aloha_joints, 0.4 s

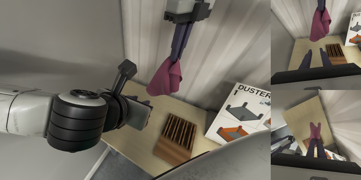R joints 138 53 -117 97 -61 99 34, 428 -301 378, 0 0 -100, 10 -99 0, 10. L joints 109 11 -100 129 -128 60 86, 358 -136 275, 46 -56 -68, -76 -65 1, 36. Torso joints 360. Base. Head -22 46. Camera 145 -30 580, 64 -26 -72, -37 -93 0
[1.906, 0.188, -1.741, 2.249, -2.231, 1.052, 1.498, 0.28, 2.409, 0.923, -2.042, 1.699, -1.072, 1.735, 0.599, 0.08, 0.360, 0.000, 0.000, 0.000, -0.383, 0.802]

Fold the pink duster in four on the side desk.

[1.941, 0.175, -1.736, 2.208, -2.011, 1.083, 1.418, 0.28, 2.342, 1.006, -2.072, 1.852, -1.156, 1.631, 0.377, 0.06, 0.361, 0.000, 0.000, 0.000, -0.386, 0.802]
